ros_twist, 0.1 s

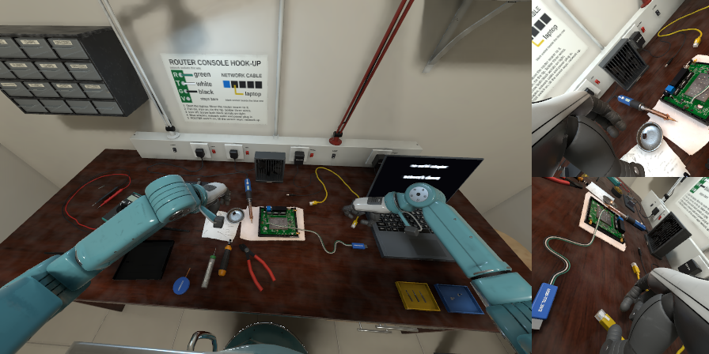R 502 -302 768, 0 0 -100, 48 88 0, 13, tips 18 27 107, 18 67 108, 7 43 73. L 441 157 884, 0 0 -100, -99 17 0, 50, tips 15 -14 125, 21 -79 125, 4 -79 125. Base. Head 3 47. Camera 155 5 1344, 68 4 -73, 6 -100 0

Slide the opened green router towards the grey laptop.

right_twist: {linear: {x: -0.005, y: 0.129, z: 0.076}, angular: {x: 0.04, y: -0.05, z: -0.49}}
right_gripper: {position: 0.013}
right_thumb: {thumb_x: 0.000, thumb_y: 0.000, thumb_z: 0.000}
right_index: {index_x: 0.000, index_y: 0.000, index_z: 0.000}
right_middle: {middle_x: 0.000, middle_y: 0.000, middle_z: 0.000}
left_twist: {linear: {x: 0.000, y: 0.000, z: 0.000}, angular: {x: 0.00, y: 0.00, z: 0.00}}
left_gripper: {position: 0.050}
left_thumb: {thumb_x: 0.000, thumb_y: 0.000, thumb_z: 0.000}
left_index: {index_x: 0.000, index_y: 0.000, index_z: 0.000}
left_middle: {middle_x: 0.000, middle_y: 0.000, middle_z: 0.000}
cmd_vel: {linear: {x: 0.000, y: 0.000}, angular: {z: 0.00}}
head: {pan: 0.00, tilt: 0.00}
